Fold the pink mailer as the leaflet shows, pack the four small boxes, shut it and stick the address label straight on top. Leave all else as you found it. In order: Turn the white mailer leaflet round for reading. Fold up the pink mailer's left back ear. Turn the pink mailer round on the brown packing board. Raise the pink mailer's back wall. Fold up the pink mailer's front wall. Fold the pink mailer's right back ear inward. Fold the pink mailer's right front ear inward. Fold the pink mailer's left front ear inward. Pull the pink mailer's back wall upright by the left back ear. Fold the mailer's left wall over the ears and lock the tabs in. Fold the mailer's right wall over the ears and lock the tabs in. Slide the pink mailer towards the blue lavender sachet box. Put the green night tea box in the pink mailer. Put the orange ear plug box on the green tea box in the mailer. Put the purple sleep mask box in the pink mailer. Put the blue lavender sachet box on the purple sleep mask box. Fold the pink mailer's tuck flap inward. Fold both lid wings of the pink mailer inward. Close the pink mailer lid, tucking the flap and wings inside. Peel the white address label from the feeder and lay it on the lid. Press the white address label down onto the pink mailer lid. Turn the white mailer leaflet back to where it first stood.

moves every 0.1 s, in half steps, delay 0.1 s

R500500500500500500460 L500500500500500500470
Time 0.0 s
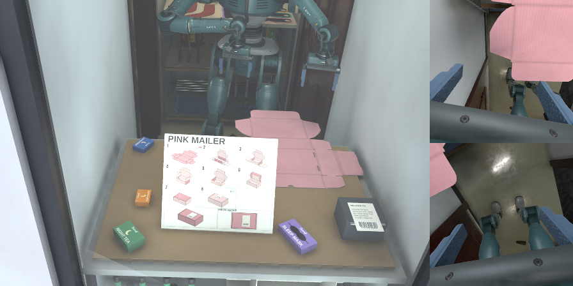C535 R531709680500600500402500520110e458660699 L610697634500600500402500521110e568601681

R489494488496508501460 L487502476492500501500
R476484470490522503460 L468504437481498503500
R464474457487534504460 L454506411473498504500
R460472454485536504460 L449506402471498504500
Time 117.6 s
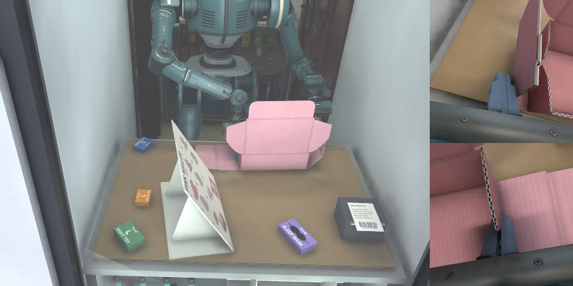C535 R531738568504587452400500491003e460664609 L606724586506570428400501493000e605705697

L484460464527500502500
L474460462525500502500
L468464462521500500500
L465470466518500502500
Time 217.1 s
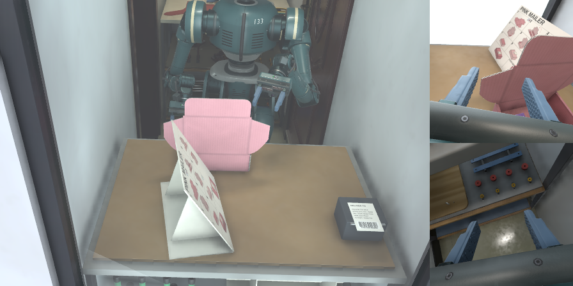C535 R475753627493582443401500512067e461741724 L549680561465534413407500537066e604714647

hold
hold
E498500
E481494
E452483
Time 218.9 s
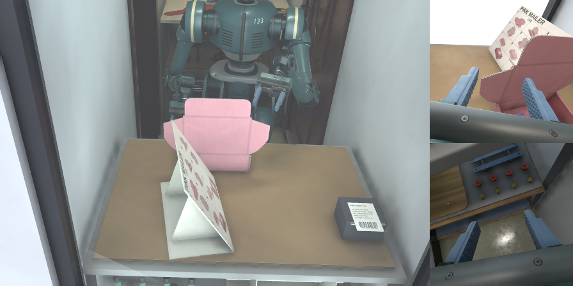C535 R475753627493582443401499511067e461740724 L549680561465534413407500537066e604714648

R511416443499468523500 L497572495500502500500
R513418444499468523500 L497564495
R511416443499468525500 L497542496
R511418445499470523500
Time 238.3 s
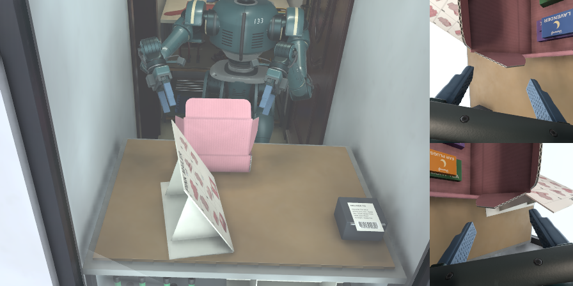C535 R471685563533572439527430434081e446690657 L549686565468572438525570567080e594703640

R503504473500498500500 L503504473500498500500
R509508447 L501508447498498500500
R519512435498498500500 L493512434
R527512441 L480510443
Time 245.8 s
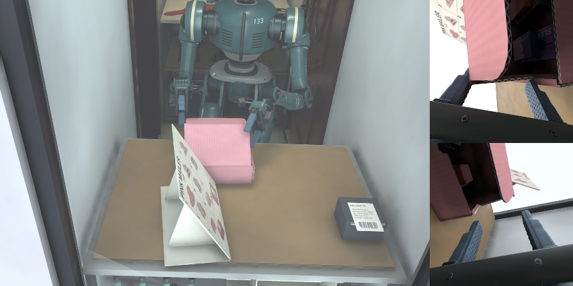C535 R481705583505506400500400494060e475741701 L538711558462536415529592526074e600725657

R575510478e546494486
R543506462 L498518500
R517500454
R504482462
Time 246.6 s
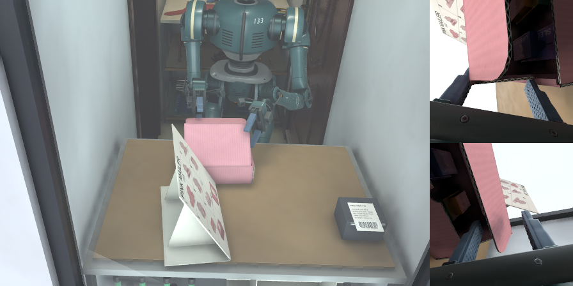C535 R495700573505507400500400493060e487737691 L538711558462535415529592526074e600725657

R501472475
R499474476
R499472478
R502470479
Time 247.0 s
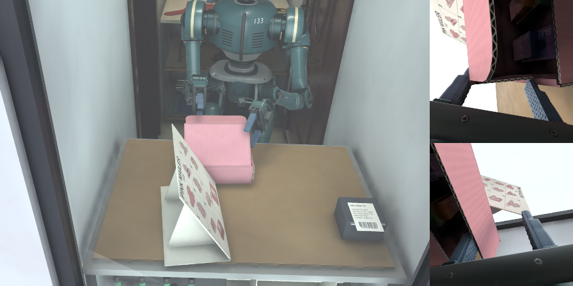C535 R495694568505507400500400493060e487734684 L538711558462535415529592526074e600725657

R501470484
R499482513e504500499
R497488544e505516525
R495494564e503524542
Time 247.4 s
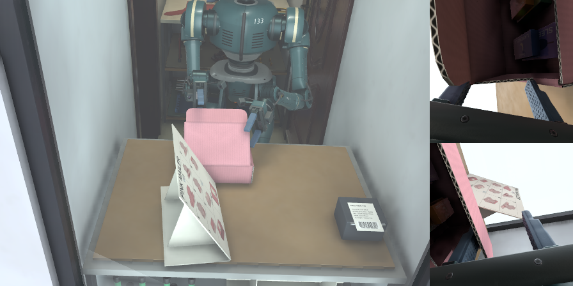C535 R496690568506507400500400493061e487732680 L538710558461535415528593526075e601725657

R495496562e499522543
R496500540e498514529
Re500504510
hold
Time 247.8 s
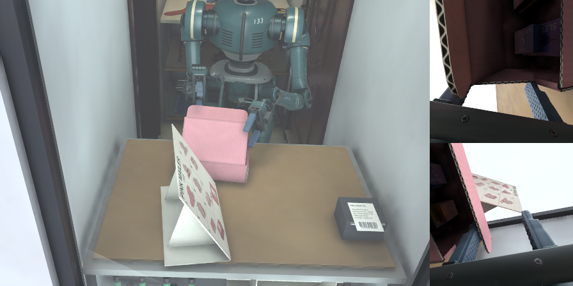C535 R494689579505507400500400493060e487736688 L537710558461535415528593525074e600725657

hold
hold
hold
hold
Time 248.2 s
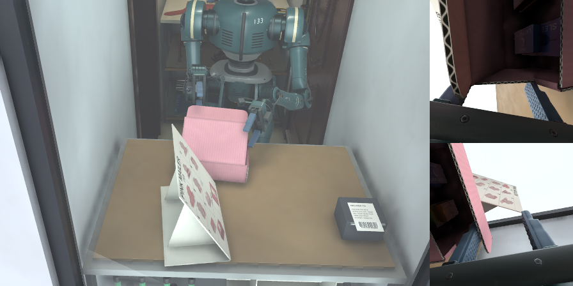C535 R495689579505507400500400493060e487736688 L537710558461535415528593525074e600725657

Re467500497
Re435498491
Re420492490
Re420486488
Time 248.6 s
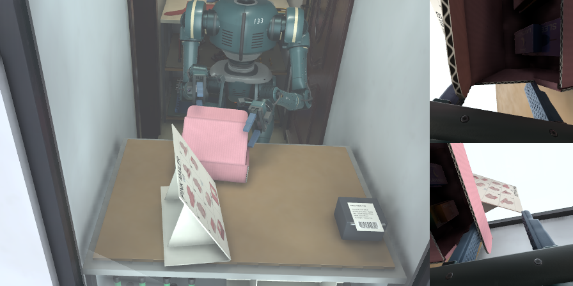C535 R495689579505507400500400493060e481736688 L537711558461535415528593525074e600725657

Re420480488
Re424476487
Re430474486
hold
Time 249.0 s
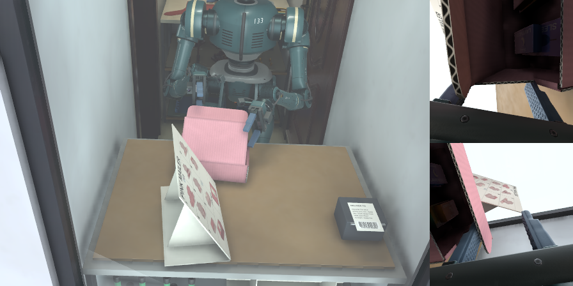C535 R495689579505507400500400493060e465732685 L537710558461535415528593525074e600725657

hold
R500500498
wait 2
R501500524500500502486 L502508500
R503498546504500501500 L502498500504502497500
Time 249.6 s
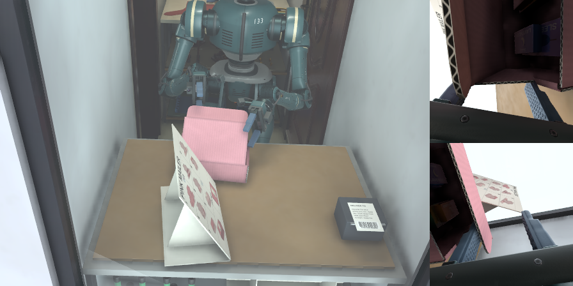C535 R495689579506507400500400493060e459730684 L537711558461535415528593525074e600725657

R514496538516502501500 L493496497504514497500
R525494513529506500500 L487500497502524498500
R534494497535508499500 L491502496500520498497
R533494493536508499500 L496504499
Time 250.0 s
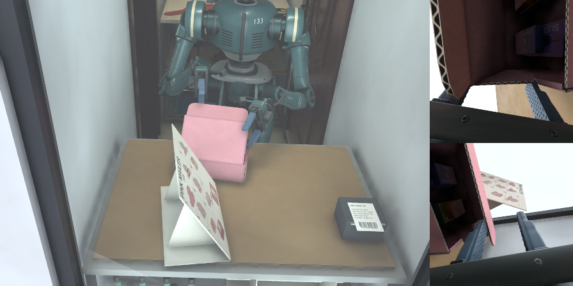C535 R497688585504518402501402482046e461730682 L536710558454537419531592524076e603722655

R533494493537508501500 L496512501
R533494493537508501500 L496520501
R533494493537508501500 L498524500
R530496486535508499500 L498530500
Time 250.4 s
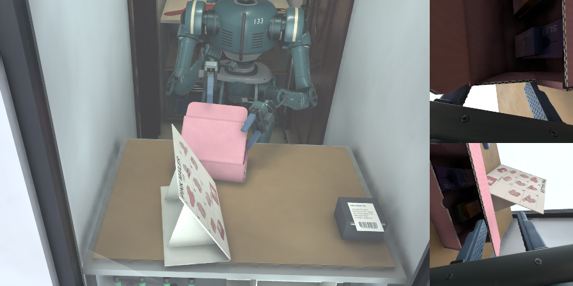C535 R504687584498543410499410457046e471722668 L536710557451536421532592522072e605722654

R517504454524506499500 L500528500504500499504
R505510423514502499500
R497510437
R498506472
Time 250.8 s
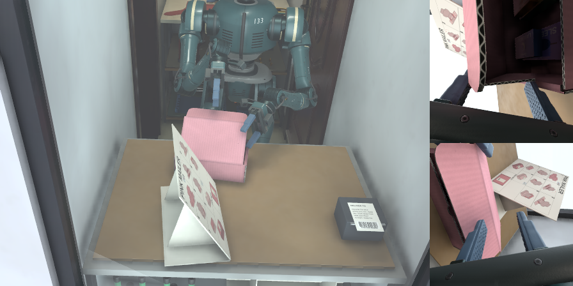C535 R508687576495558419497419442046e479711658 L535711558450535420531593521073e605722655

hold
L502528500
hold
hold
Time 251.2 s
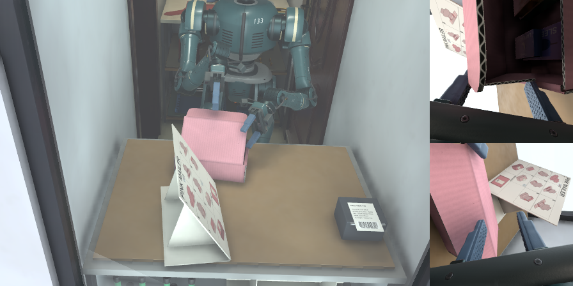C535 R508688573495559419497419441046e479710657 L535711558450534420531593521073e605722655

hold
R504520507500508500500 L502530500
R508538517500514500500 L502532500
R509538512
R502528502500504500500
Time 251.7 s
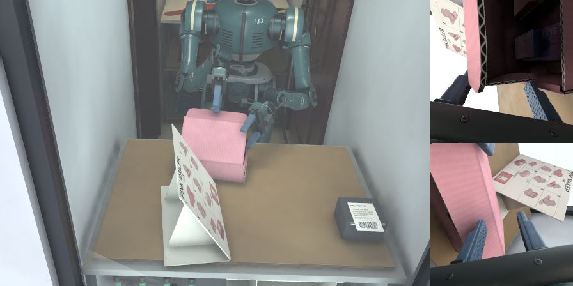C535 R509692575490558419493419442046e480713659 L535711558450534420530593521073e605722655

R499528494
R498536492 L504532497
R499542486
R498550482
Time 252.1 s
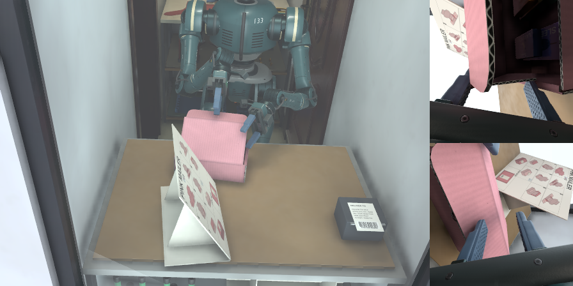C535 R509694576490557418493418443044e480715661 L535711558450533420531593519071e605723656

R498542482
R498530488
R498530488
R497532486
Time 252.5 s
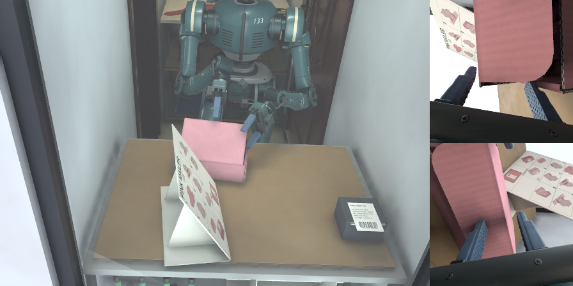C535 R509703573490558419493419442046e479718663 L535711558450534420531593520072e605722655

R498528480
R497522476
R496514480
R498508488
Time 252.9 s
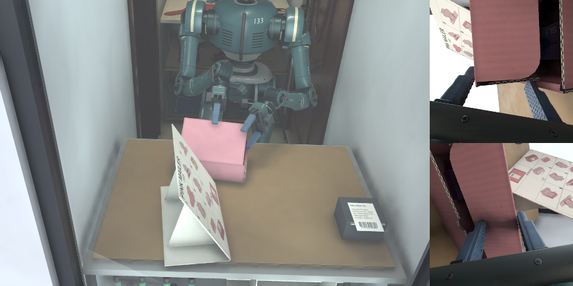C535 R509707571490559420493419442046e479719664 L535711558450534420531593520072e605722655

hold
hold
R499512494
R499520496
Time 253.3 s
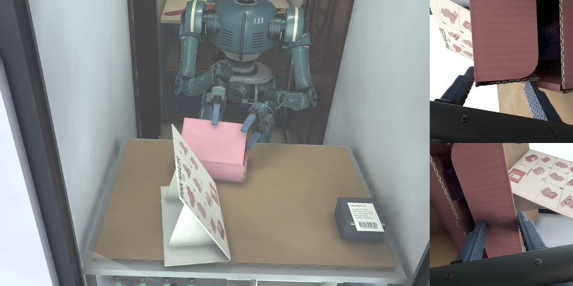C535 R508707570490558419493419442047e479719664 L535711558450534420531593520072e605722655

R500526498
R500528500
R500528500
R500526500
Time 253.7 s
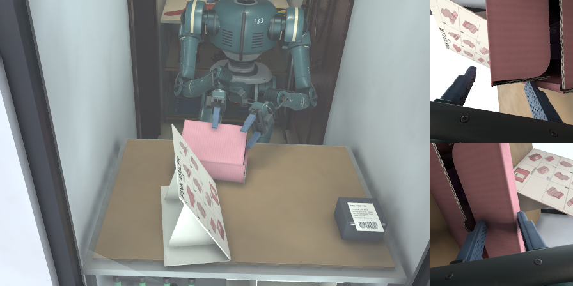C535 R509712571490558419493419442047e478721666 L535711558450534420531593520072e605722655

R500520498
hold
hold
hold
R500502502510502500504 L502530498
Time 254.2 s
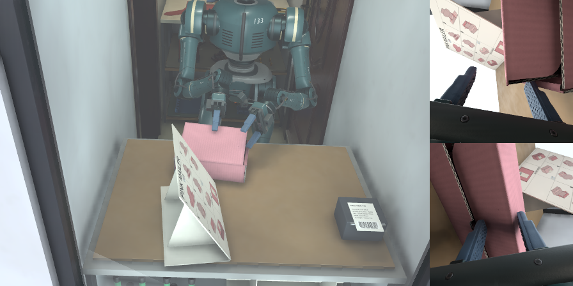C535 R509714572490558419493419442047e478722668 L535711558450534420531593520072e605722655

R500500508516502499500 L502524498
R502498510520502498500 L502514498
R502500512518502496500 L504502501505500497477
R502508512512502498500 L520488508504510497500
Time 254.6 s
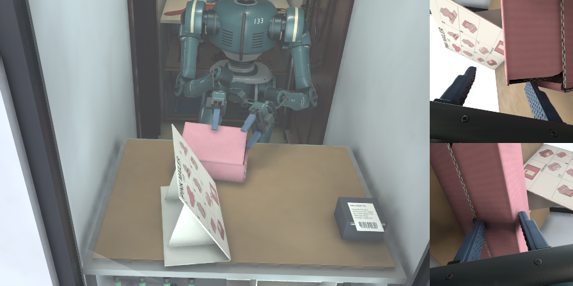C535 R509714574489565425491424435051e479720665 L535711558451535420531593522074e605722655

R502518510 L538472517504516497500e553484497
R502526510 L558456523502512500500e560484502
R502528508 L560458524500506500500e555488509
R501530506 L544474513
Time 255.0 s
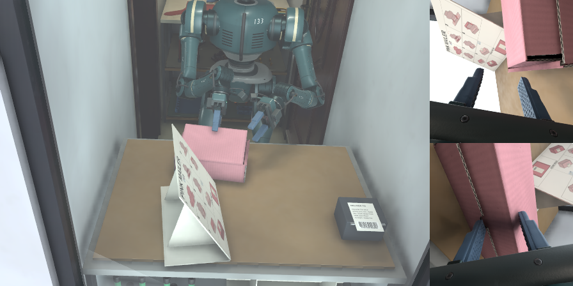C535 R509717575489569429490428432051e480721666 L542705561445537425534592521050e613719654

R501530506
R501528504
R498524502
R498518500
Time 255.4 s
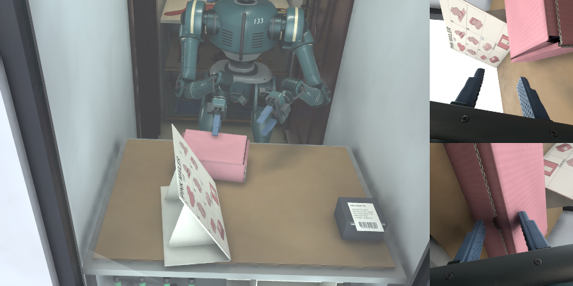C535 R510722577489569429490428432051e479723669 L548702562445537425534592521050e618718655

R500516500
R500518502
R501520504
hold
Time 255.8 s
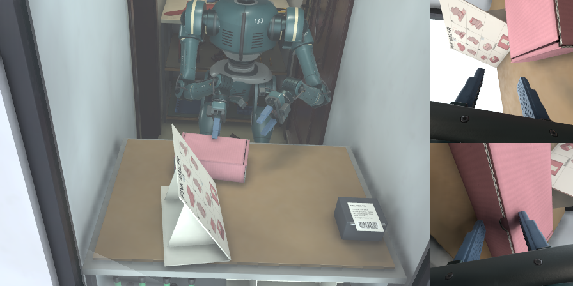C535 R509726577489569429490428432051e479725670 L548702562445537425534592521050e618718655

hold
L500502500
hold
R500500502 L504494499500498502490
R500466502 L526462488503486505500
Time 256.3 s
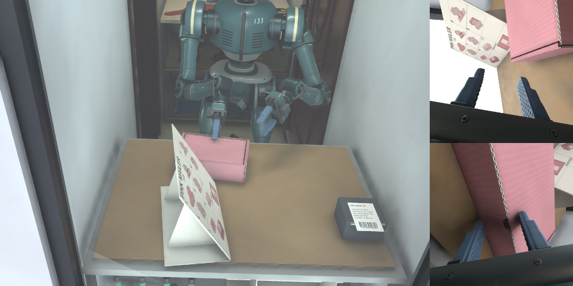C535 R509727577489569428490427432051e479725671 L548702562445537425534592521050e618718655

R506430507 L549426480506474511500
R520426529 L560404475509468514500
R538458553 L563404477509466514500
R549496570e527522523 L565406478507464515500
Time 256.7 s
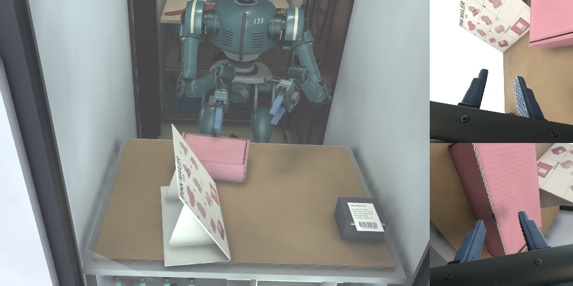C535 R512715581489569429490428431051e480722668 L558687558456537418522593530040e617714651

R554518575e528532535 L568406482507464515500
R555530577e525532542 L568408484507466515500
R551528571 L569408488505466515500
R534520544 L572410491504466518500
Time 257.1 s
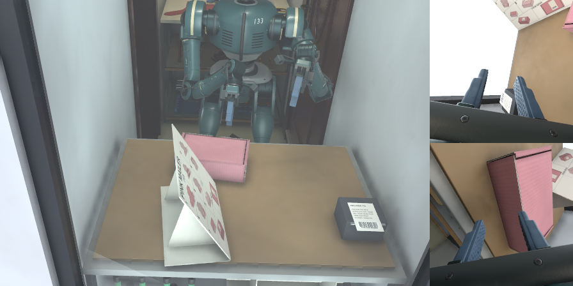C535 R523719597489569429490428432051e485728674 L572667555474538411503592538040e615705644

R511508516 L574410493504466518500e490446469
R500502500 L574412495504466518500
L575412499504466518500
R500500500 L578414504502466518500
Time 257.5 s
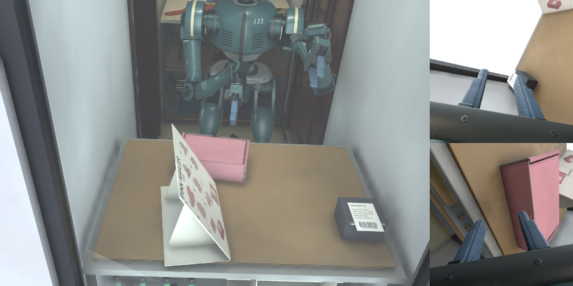C535 R526720601489569429490428431051e487730677 L587649554491538408482590539040e614694638

L581414506502466518500
L579416506502468520500
L579416508502468520500
L580418510502468520500
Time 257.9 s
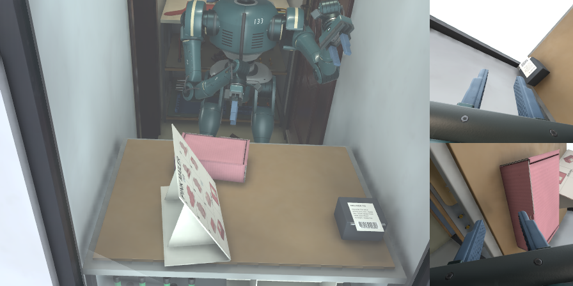C535 R526720601489569429490428431051e487730677 L604631555508539408460586533040e614679634

L576422511500470520500
L549452508500480512500
L517484503
L502500498500498500500
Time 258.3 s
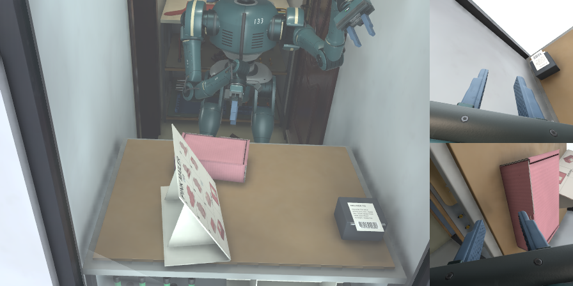C535 R526720601489569429490428431051e487730677 L617618557519542411446580526040e615665633

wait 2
L498500500
hold
R500500502 L498500500
L498500500
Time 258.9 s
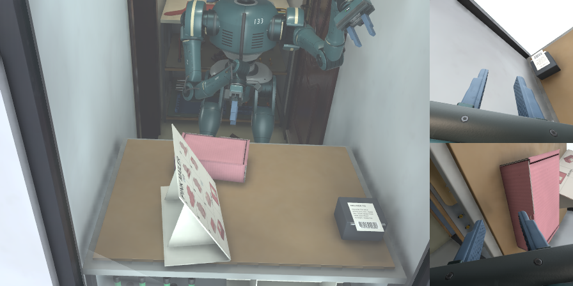C535 R526720601489569429490428431051e487730677 L617618557519541411446580525040e615665633

hold
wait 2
B501501498
B502502491
B504504482
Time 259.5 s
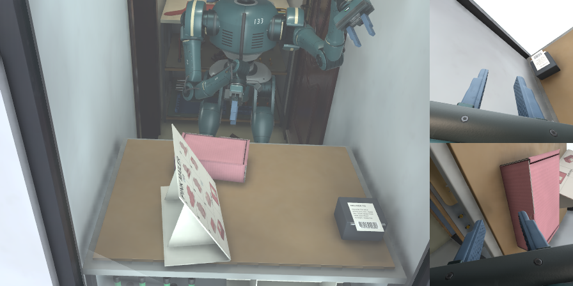C535 R526720601489569429490428431051e487730677 L616618557519541411446580525040e615665632

B506506471
B508509462
B510511453
B512513445
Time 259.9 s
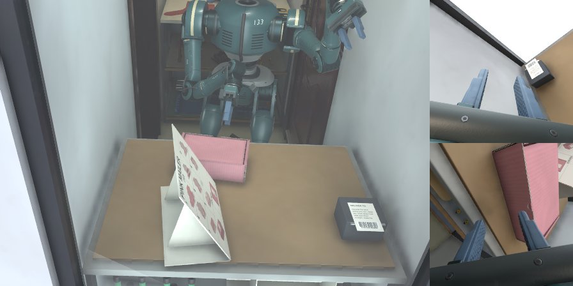C535 R518720600484569430485428432051e486730679 L605618549512541410448580530040e610665624

B514514437
B515515431
B516516426
B517517422
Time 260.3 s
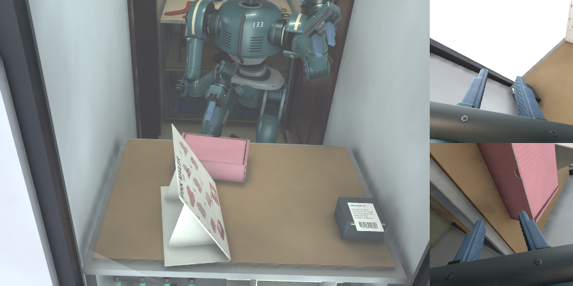C535 R501720599472569434473428436051e483730683 L578618534496541409454580538040e595665608

B518518419
B519519416
B519519415
B519518415
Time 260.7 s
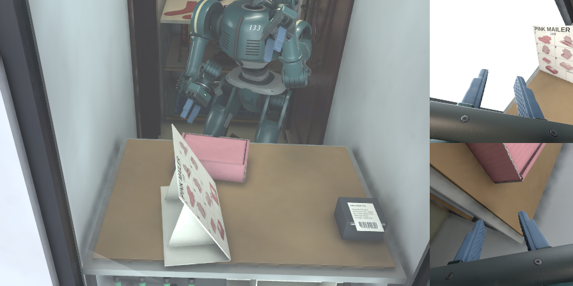C535 R479720603457569442459428444051e480730689 L538618522475541412464580548040e572665590

B518517418
B517517421
B516517424
B515516429
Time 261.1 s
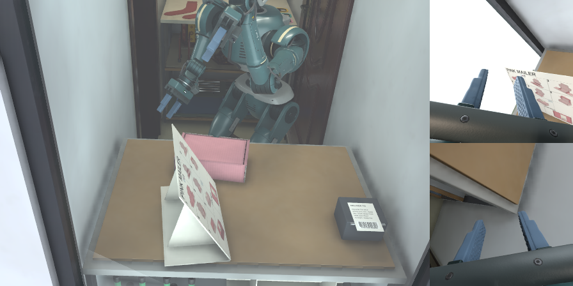C535 R457720613445569454447428456051e479730696 L495618520455541421477580555040e545665577

B514514436
B513513443
B511511451
B509509459
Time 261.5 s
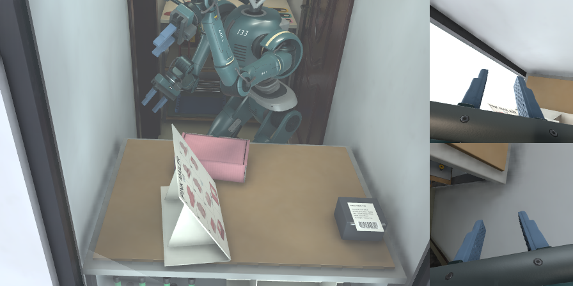C535 R442720624437569466439428467051e480730701 L461618526441541431487580559040e521665572

B507507469
B504505478
B502503489
hold
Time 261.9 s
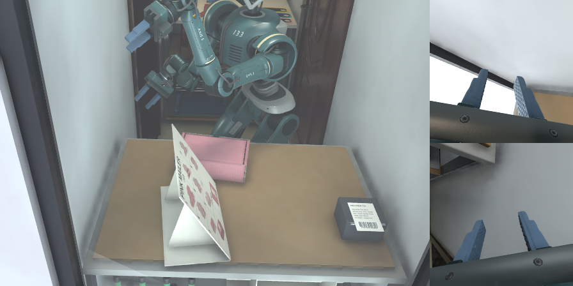C535 R435720631434569472436428473051e480730704 L445618531434541437493580560040e509665572

hold
hold
hold
hold
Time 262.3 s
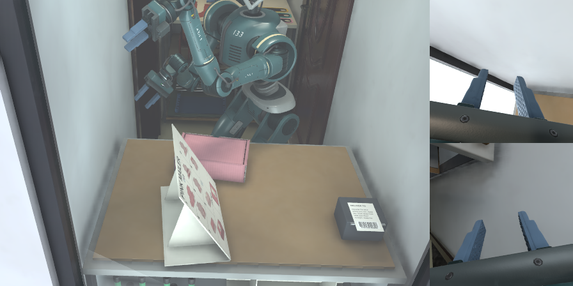C535 R435720631433569472436428473051e480730704 L444618531434541437494580560040e508665571

R500504500 L500504500
R500514500e500514500 L500514500e500514500
R500530500e500532500 L500530500e500530500
R500546500e500544500 L498546499e500544500
R500554500e502548505 L500554500e501554498
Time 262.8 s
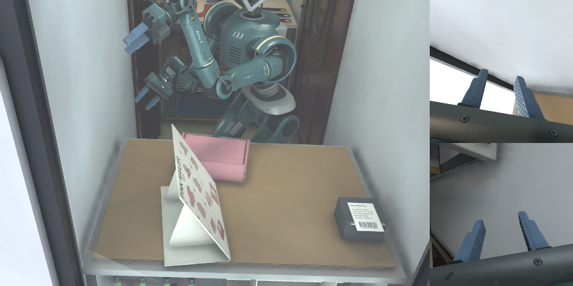C535 R435724631433569472436428473051e480733704 L444621531434541437494580560040e508668571

R500554500e502548505 L500552500e501554498
R500546500e502544501 L500546500e500546500
R500542500e500542500 L500542500e500542500
R500540500e500542500 L500540500e500540500
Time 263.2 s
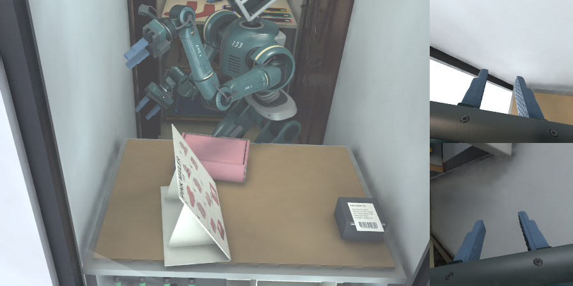C535 R435734631433569472436428473051e481743705 L444632531434541437494580560040e509679571

R500540500e498542499 L500540500e500540500
R500542500e500544500 L500542500e500542500
R500542500e500542500 L500542500e500542500
R500534500e497540497 L500534500e499534502
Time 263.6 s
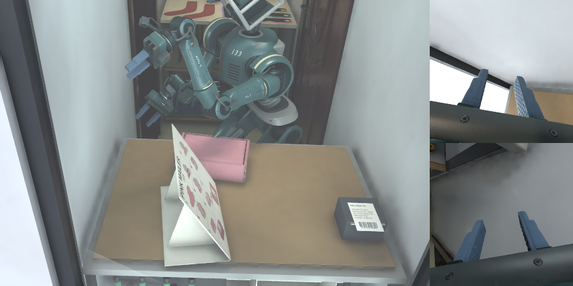C535 R435743631433569472436428473051e481752705 L444641531434541437494580560040e509687571

R500518500e496528494 L500518500e497520501
hold
hold
hold
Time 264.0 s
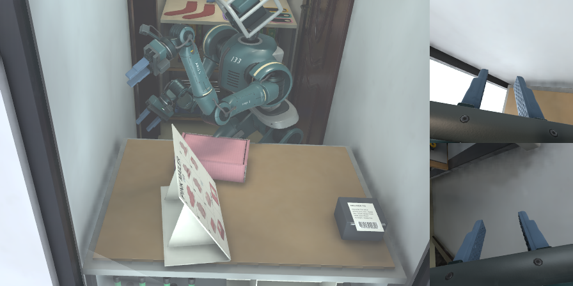C535 R435748631433569472436428473051e480757704 L444645531434541437494580560040e508692571

hold
hold
E508499
E528497
E557493
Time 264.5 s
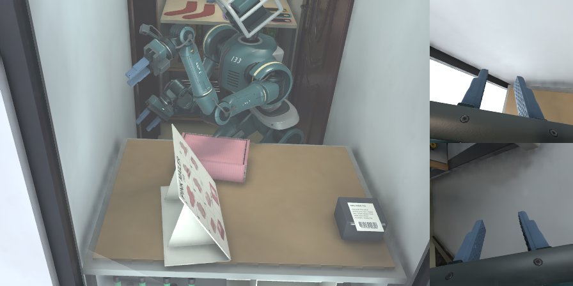C535 R435748631433569472436428473051e480757704 L444645531434541437494580560040e508692571

E590488
E619484
E643481
E658479
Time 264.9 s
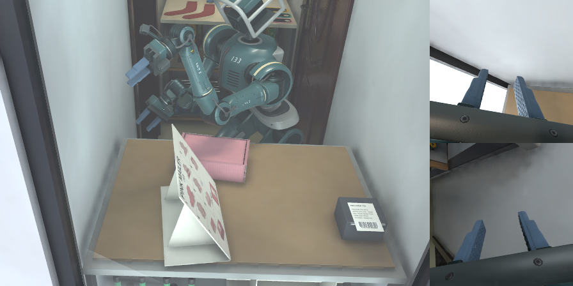C535 R435748631433569472436428473051e480757704 L444645531434541437494580560040e508692571

E664478
E660478
E646480
E624483
